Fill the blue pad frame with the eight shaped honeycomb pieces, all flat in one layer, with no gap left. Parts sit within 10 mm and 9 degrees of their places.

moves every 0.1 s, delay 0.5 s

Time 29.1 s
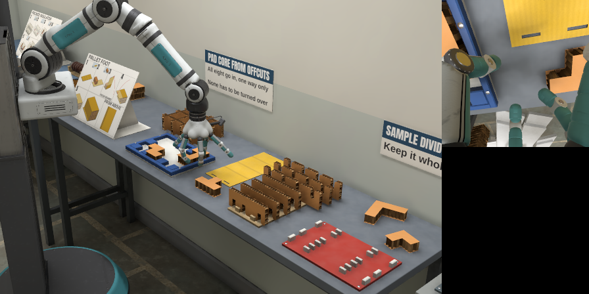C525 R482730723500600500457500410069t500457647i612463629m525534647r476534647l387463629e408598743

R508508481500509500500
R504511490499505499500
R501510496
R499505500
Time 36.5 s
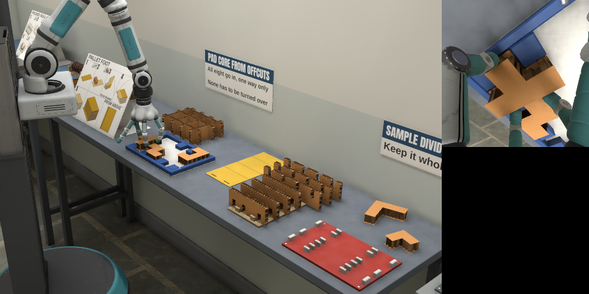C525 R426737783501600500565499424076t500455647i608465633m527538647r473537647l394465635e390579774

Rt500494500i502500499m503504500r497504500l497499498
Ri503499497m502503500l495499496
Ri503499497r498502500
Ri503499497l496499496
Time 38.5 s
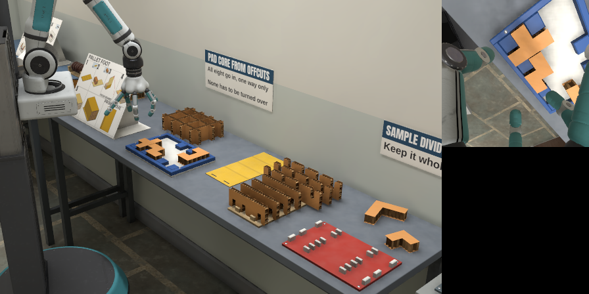C525 R419704777502600500565499424088t500447647i612463630m530542647r470542647l387463629e354563764

R500498499
hold
hold
B499502500
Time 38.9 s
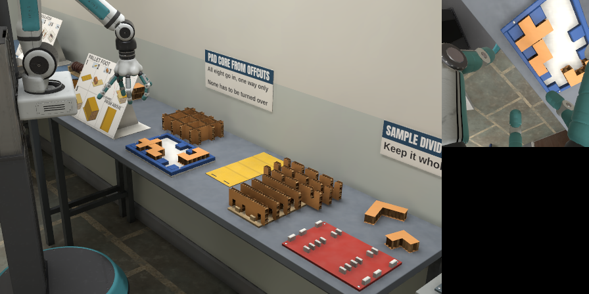C525 R415687773502600500565499424088t500448647i612463629m530542647r470542647l387463629e336561760

B497507500
B494515500
B490523500
B487530500
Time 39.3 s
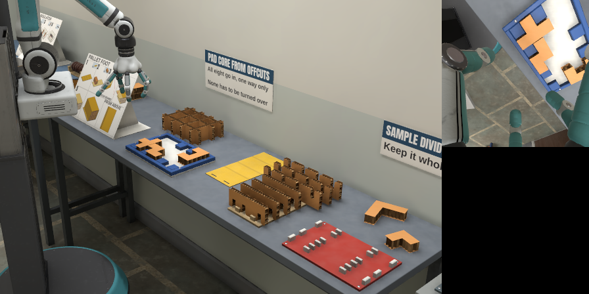C525 R415686773501600500565499424088t500448647i612463629m530542647r470542647l387463629e334562760

B484536500
B482541499
B481545499
B480547500
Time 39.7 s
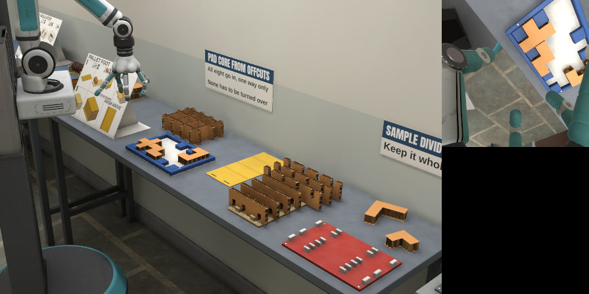C525 R412686776501600500565500424088t500448647i612463629m530542647r470542647l387463629e332562763

B480548500
B480548499
B480546499
B481544500
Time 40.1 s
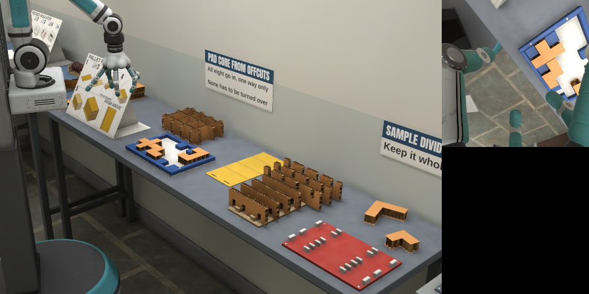C525 R400686790501600500565500424088t500448647i612463629m530542647r470542647l387463629e321562775

B483540500
B485535500
B488528500
B491521500
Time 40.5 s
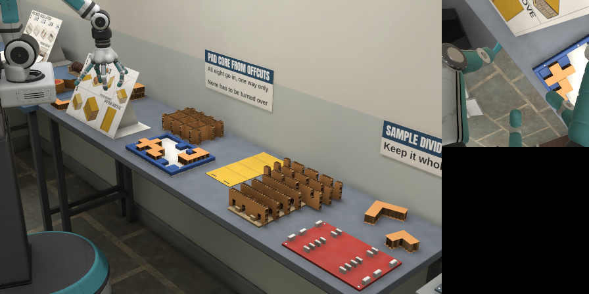C525 R385686808501600500565499424088t500448647i612463629m530542647r470542647l387463629e306562793

B494514500
B497507500
hold
hold
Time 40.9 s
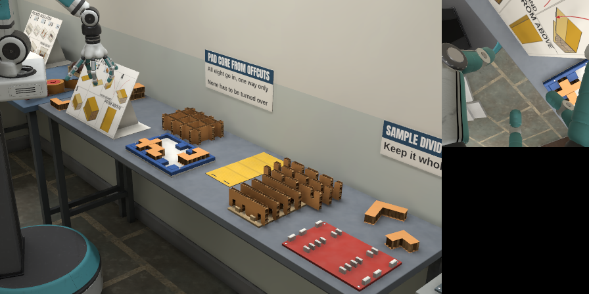C525 R373686822501600500565499424088t500448647i612463629m530542647r470542647l387463629e293562808

hold
hold
hold
hold
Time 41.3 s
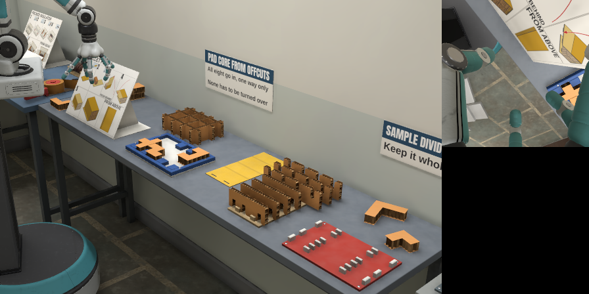C525 R369686826501600500565499424088t500448647i612463629m530542647r470542647l387463629e288562814

hold
R498499504500498500500t500502500m500499500r500499500
R495498512500495500500t500505500m498496500r503496500
R490497523500490500500t500509500m496493500r505493500
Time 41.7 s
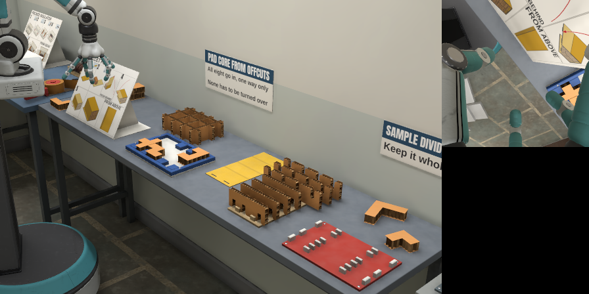C525 R369686826501600500565499424088t500448647i612463629m530542647r470542647l387463629e289562813

R486496532500486500500t500511500m494491500r506491500
R482495538500483500500t500511499m493491500r507490500
R479495542500482500500m493490500r507490500
R478496542501481501500t500506500m497496500r503495500
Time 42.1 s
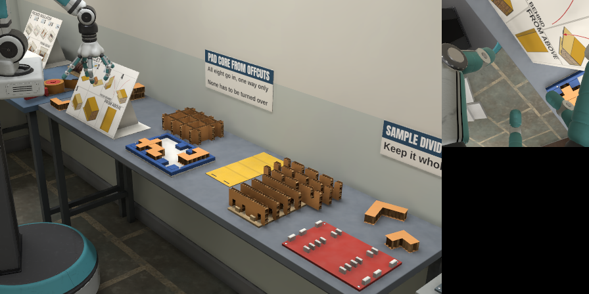C525 R369686828501600500567499425087t500449647i612463629m530542647r470542647l387463629e288562813

R477497541501481501500t500505500m497496500r503496500
R476500541501481501500t500501500m499499500
R475504540501481501500t500501499i499501501m498498499r502497499l501501501
R474506539501481501500t500502500i501500500m498498500r501499500l500501500
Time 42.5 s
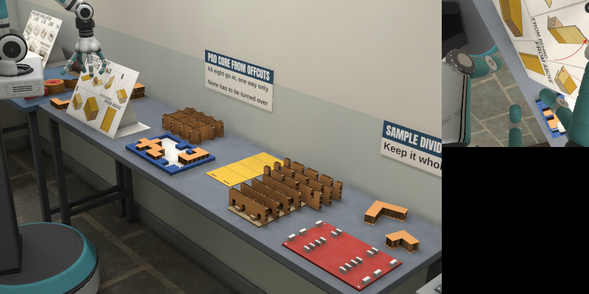C525 R362684843502600499582498442063t500462647i612463629m524532647r477532647l387463629e285562811

R472505538501481500500t500502500i499500501m499499500r501499500l501500501
R471505537501481500500i498500502r501499500l502500502
R470505536501481501500i501500500m499499500l500499499
R469506536501481501500i501500499
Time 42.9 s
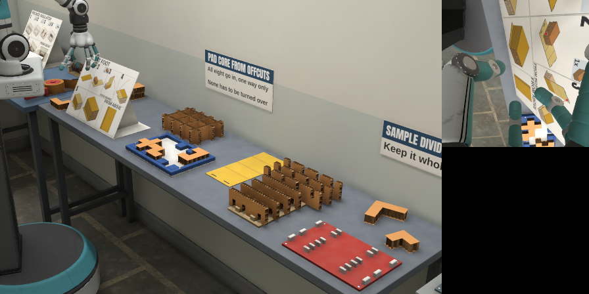C525 R351684862501600499595499468052t500466647i612463630m521528647r480527647l387463629e286562809

R468508534501480501500l498500498
R467513533501481501500l496499496
R467521531501482501500i503499497l496499496
R469529528500483501500
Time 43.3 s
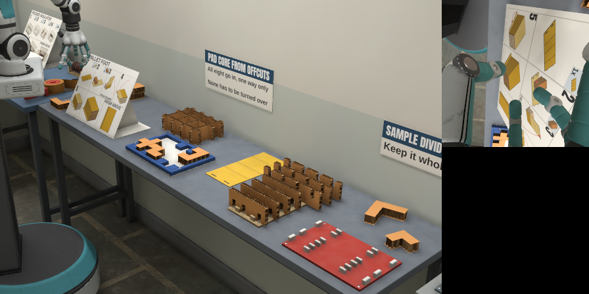C525 R338686879501600500600499496049t500468646i611464630m519527647r481526647l388464630e291561812

R471536524500485501500l496499496
R474542521501487501500
R477545518501488501500l496499496
R479546516501489500500
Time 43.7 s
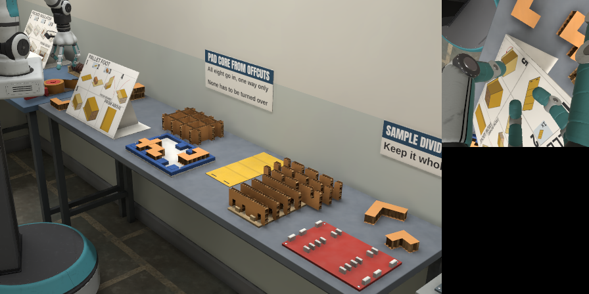C525 R324691894501600500597499525048t500468646i610464632m519526646r482525647l390464632e296562820

R480546515501490500500
R482543512501491501500
R485538510501493501500
R490528506501495500500
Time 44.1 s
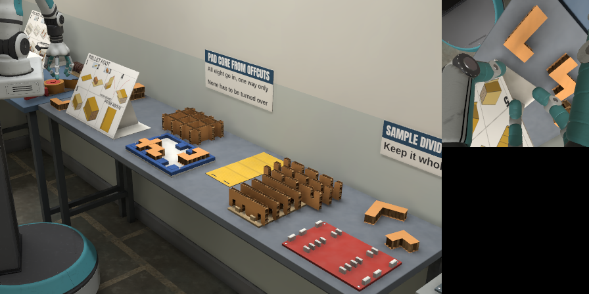C525 R311708904500600499589500546048t500468646i612464630m519526646r482525647l389464631e299565839

R494517503501497500500
R497507501
hold
hold
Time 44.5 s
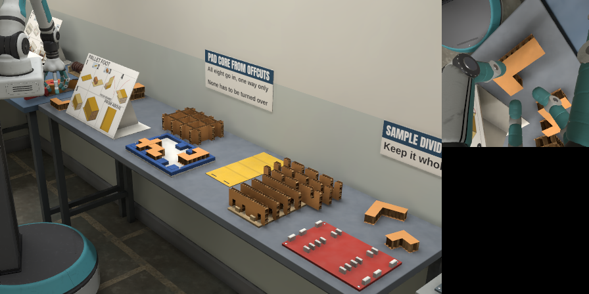C525 R303728911500600499581500558048t500468646i612464630m519526646r482525647l389464631e298574860

hold
hold
R501502500
R502506500
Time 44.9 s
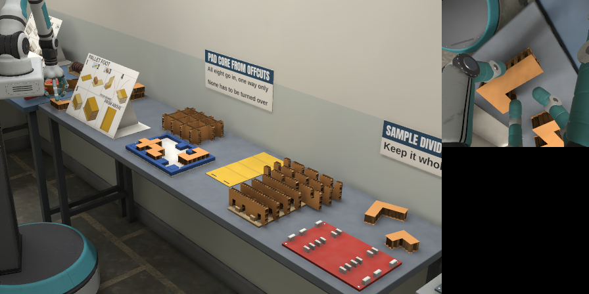C525 R300734913500600500579500562048t500468646i612464630m519526646r482525647l389464631e297580868

R502512500
R501515500
R500512500
R500507500t500501500i501500499m499499500r501499500l498499498
R500504499t500505500m497496500r503496500
R500502499
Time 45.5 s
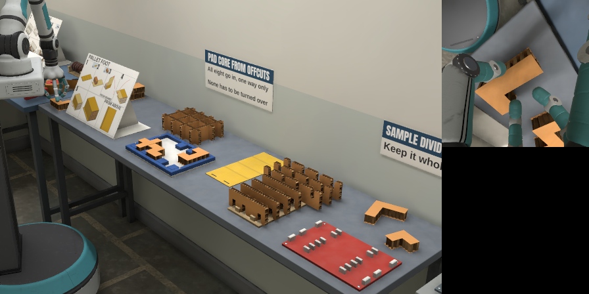C525 R301736913500600500579500561048t500468646i612464630m519526646r482525647l389464631e297581869

Rt500505500i502499498m497496500r503496500
Rt500505500m497496500r503496500
Rt500505500m497496500r503496500
Rt500499500m499498500r500499500
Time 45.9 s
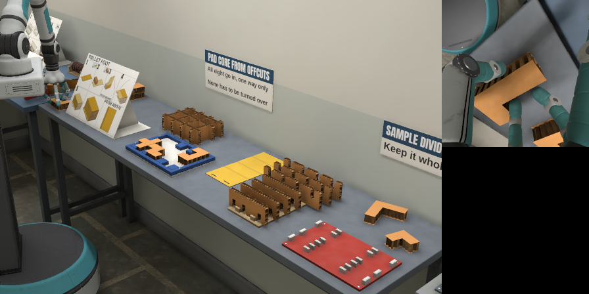C525 R301741913500600500579500561047t500468646i612464630m518526646r482525647l389464631e298584874

R500498499t500501499i500500499m500499499r501498499l499500499
R500493499i499500501l500500499
R500486499t500503499r500499499l501500500
R501473498t500502499
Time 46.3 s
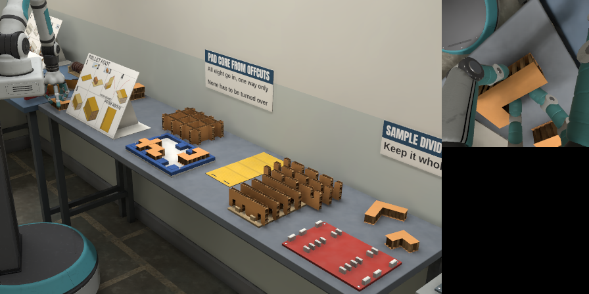C525 R301742913500600500579500561037t500473647i611464631m515521647r485521647l389464631e298585874

R502460497500501500500
R506453492500504500500i499500500l497499497
R511451487500508500500
R515451482499511500500
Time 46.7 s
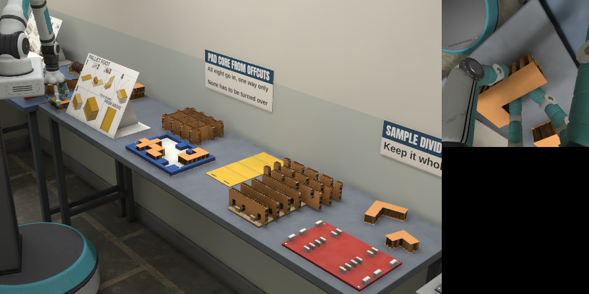C525 R301741913500600500579500561035t500473647i610464631m515521647r485520647l390464632e298584873

R518454479499512500500i499501501
R523464475500515500500
R526473471500518500500
R528477469499519500500
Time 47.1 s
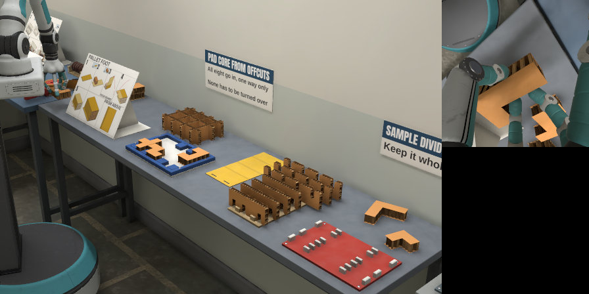C525 R302725912500600501580500559036t500473647i610464631m515521646r485521647l394465635e298574860

R529479470499519500500
R529479470499519500500
R529479470499519499500
R529479470499519499500
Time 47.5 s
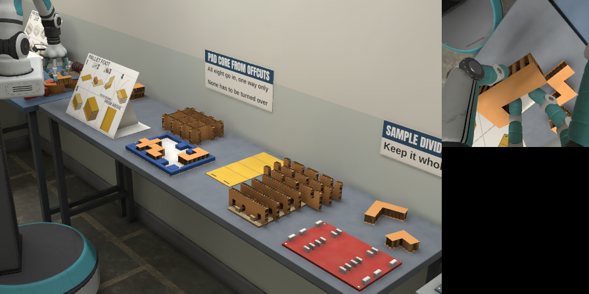C525 R310706903500600501590500543036t500473647i609465632m515521646r485521647l394465635e298565838

R530479470499519499500
R531480471500519499500
R531480471500519500500
R531479471499519500500
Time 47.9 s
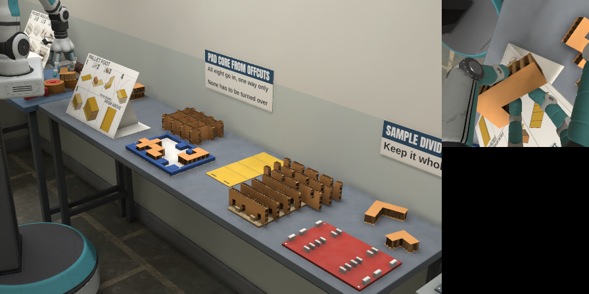C525 R323696890499600501599501515036t500473647i608465633m515521646r485521647l394465635e296562822

R531479472499519499500
R531481472499519499500
R532484472499519500500
R532490472499519500500
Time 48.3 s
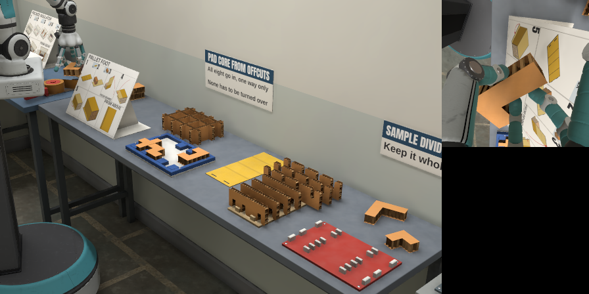C525 R336687877500600501599500485036t500473647i608465633m515521646r485521647l394465635e291562811

R533495473499519499500
R533498473499519499500
R533499473499519499500
R533500474499519500500
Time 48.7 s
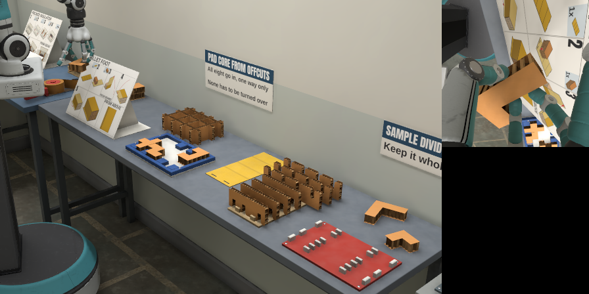C525 R349678865500600501590501457036t500473647i608465633m515521646r485521647l394465635e285562807

R533500474500519500500
R533500474500519499500
R533501474499519499500
R533503475499519499500
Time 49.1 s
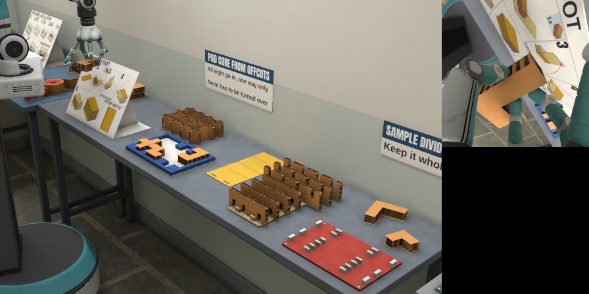C525 R363675853500600501574501433036t500473647i608465633m515521646r485521647l394465635e286562810

R533504475500518499500
R533506475500518500500
R532509475499519500500
R533510476499519499500
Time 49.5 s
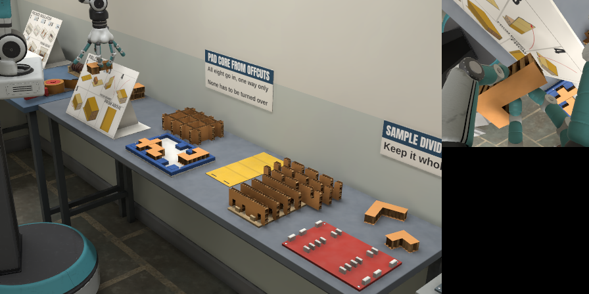C525 R378675842499600501551501414036t500473647i608465633m515521646r485521647l394465635e295561815

R533510476500519499500
R533511476500519499500
R533512477499519499500
R533513477499519500500
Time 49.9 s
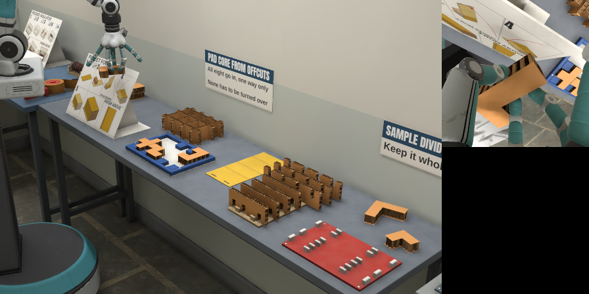C525 R393677831499600501525501403036t500473647i608465633m515521646r485521647l394465635e307563816

R533513478500519500500
R534514478500518499500
R533516478500518499500
R531525480500517499500
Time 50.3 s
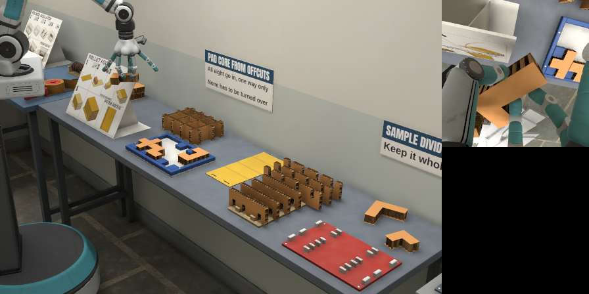C525 R408682821500600500495500400036t500473647i608465633m515521646r485521647l394465635e322566816

R528534482500516499500
R526540484499514499500
R525543485499513499500
R524545486500513499500
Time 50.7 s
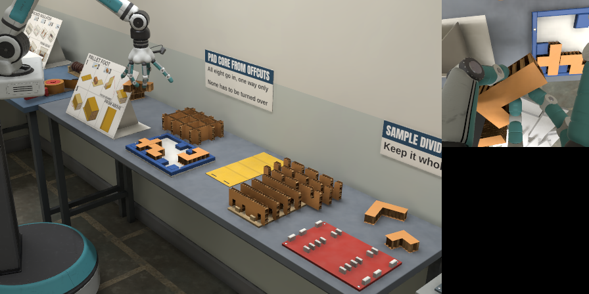C525 R424689811499600500466500406036t500473647i608465633m515521646r485521647l394465635e337573813

R523544486500513499500
R521541487500512499500
R518536489500510499500
R512526494500506499500
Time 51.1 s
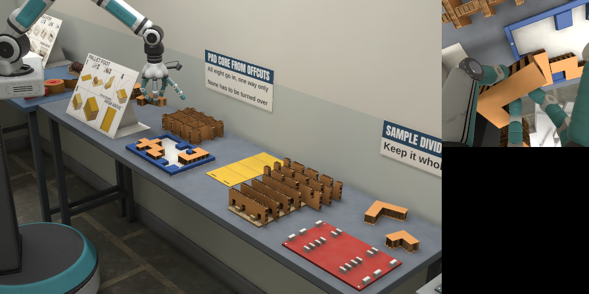C525 R437703803499600500444500417036t500473647i608465633m515521646r485521647l394465635e352584810

R505516497500503499500
R501506499
R499501500
hold
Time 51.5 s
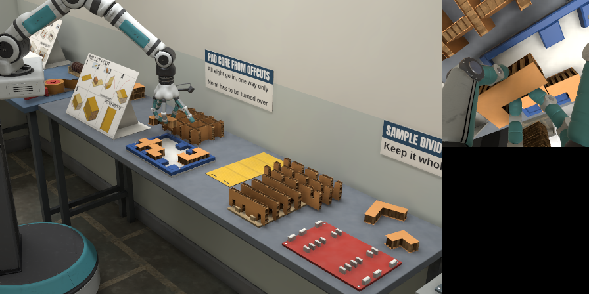C525 R448723797499600500429500430036t500473647i608465633m515521646r485521647l394465635e366600806

hold
hold
hold
hold
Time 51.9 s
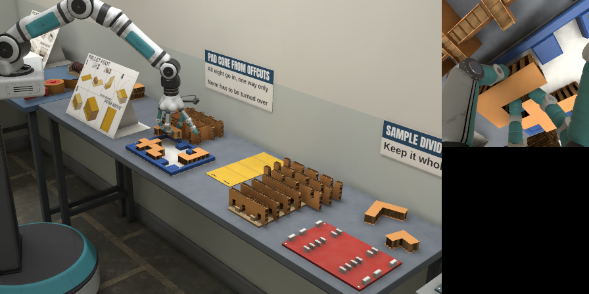C525 R452731795500600500424500435036t500473647i608465633m515521646r485521647l394465635e370607805

R499498501
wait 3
R498499498499500500500
R497499496
R498499497
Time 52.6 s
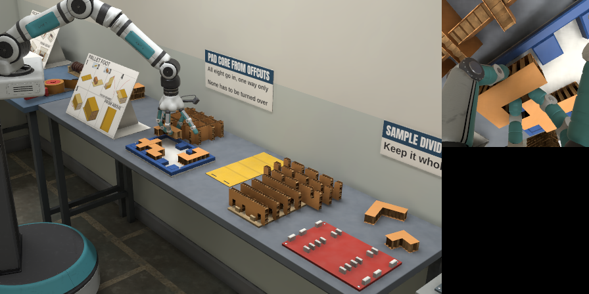C525 R452731796500600500424500434036t500473647i608465633m515521646r485521647l394465635e370607805

hold
hold
hold
R499501500
R499504500
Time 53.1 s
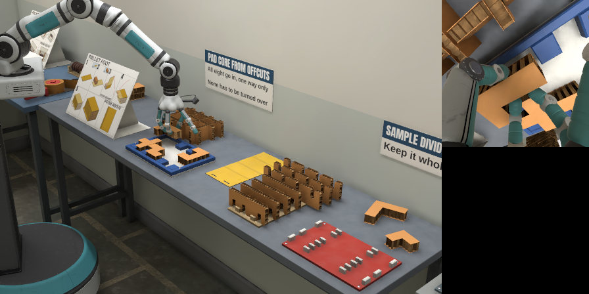C525 R451731795500600500424500434036t500473647i608465633m515521646r485521647l394465635e370607805

R499506500
R499506499
R499505499
R499505500
R499506500
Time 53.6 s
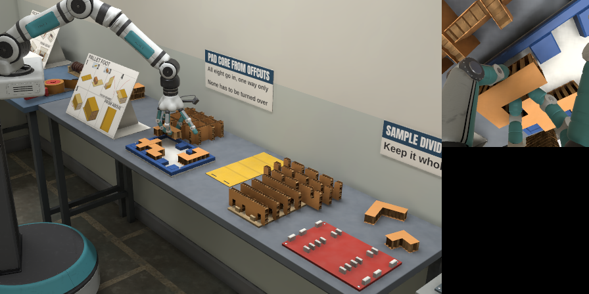C525 R451731795500600499424500434036t500473647i608465633m515521646r485521647l394465635e370607805

R499507500l497499497
R499507500t500501500r500499500l499500499
R499507500t500499500m500501500r500501500l499500500
R499506500m501501500r499501500
